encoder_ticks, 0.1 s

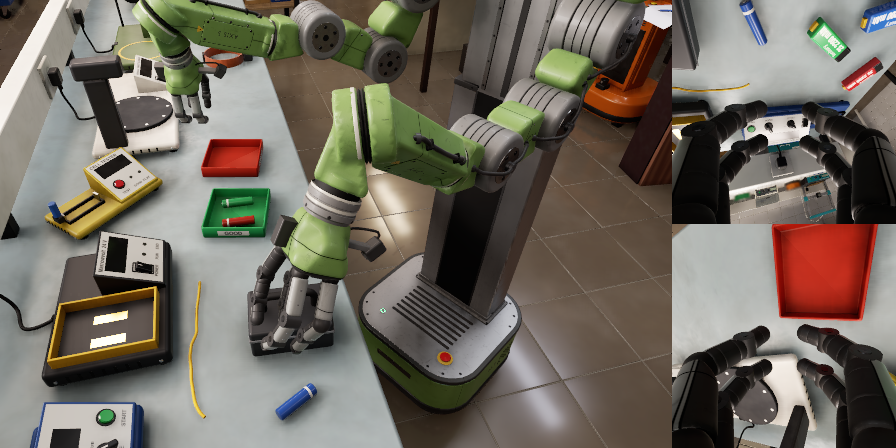R joints 19 23 82 5 85 163 35, 508 -431 131, -26 -25 -93, 67 65 -36, 24, tips 18 -20 146, 18 20 147, -18 20 147, -18 -20 147. L joints -1 46 32 49 141 115 28, 780 194 196, 54 2 -84, 35 91 24, 31, tips 18 24 147, 18 -23 147, -18 -23 147, -18 24 147. Torso joints 666. Camera 972 482 664, -52 -53 -67, -72 70 1
2267,2311,2985,2099,3017,3907,2442,24,18,-20,146,18,20,147,-18,20,147,-18,-20,147,2039,2571,2413,2601,3649,3351,2362,31,18,24,147,18,-23,147,-18,-23,147,-18,24,147,666

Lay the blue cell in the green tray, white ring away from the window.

2266,2312,2985,2099,3017,3907,2442,24,18,-19,147,18,20,147,-18,20,147,-18,-20,147,2044,2566,2357,2597,3682,3311,2480,31,18,24,147,18,-24,147,-18,-24,147,-18,24,147,666
